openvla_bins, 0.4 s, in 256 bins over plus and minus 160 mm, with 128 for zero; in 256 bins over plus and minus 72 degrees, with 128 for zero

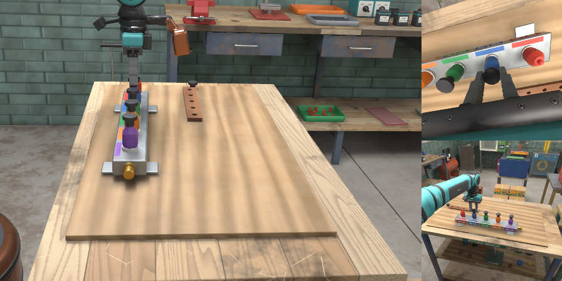R -195 -158 1324, -5 92 39, -10 -39 91, 28. Camera 525, 5 -92 -40

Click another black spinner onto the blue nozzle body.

128 133 130 128 128 128 41
